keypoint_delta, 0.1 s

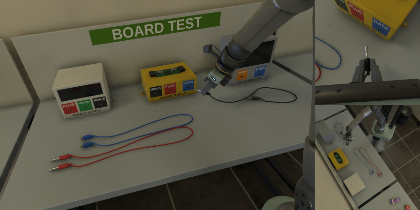R 152 445 721, -40 87 29, 59 0 81, 12. Base. Camera 1377, -5 57 82, 100 8 0

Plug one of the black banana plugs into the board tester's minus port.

R447499477521501532513501506 B500500500
